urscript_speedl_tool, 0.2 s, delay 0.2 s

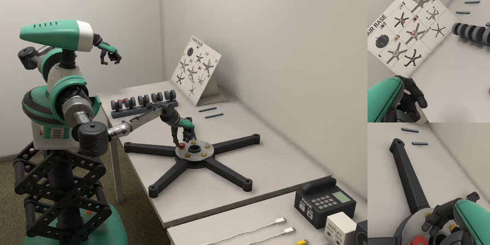R -34 880 1517, 1 100 -1, 69 0 73, 35, tips 15 22 124, 24 71 125, 6 72 125, -10 40 66, -21 39 60. L -425 771 2196, 1 100 1, -99 1 -12, 21, tips 17 -22 107, 17 -72 108, 7 -44 75, -9 -40 66, -22 -39 60. Base. Camera 954, -1 46 89, 100 3 0

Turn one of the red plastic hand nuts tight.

speedl(in_tool([0.002, 0.000, 0.024, 0.01, 0.03, -1.82]), a=5) # right
rq_move(163) # right
set_thumb([0.000, 0.000, 0.000]) # right
set_index([0.000, 0.000, 0.000]) # right
set_middle([0.000, 0.000, 0.000]) # right
set_ring([0.000, 0.000, 0.000]) # right
set_little([0.000, 0.000, 0.000]) # right
speedl(in_tool([0.000, 0.000, 0.000, 0.00, 0.00, 0.00]), a=5) # left
rq_move(199) # left
set_thumb([0.000, 0.000, 0.000]) # left
set_index([0.000, 0.000, 0.000]) # left
set_middle([0.000, 0.000, 0.000]) # left
set_ring([0.000, 0.000, 0.000]) # left
set_little([0.000, 0.000, 0.000]) # left
set_base([0.000, 0.000, 0.00])
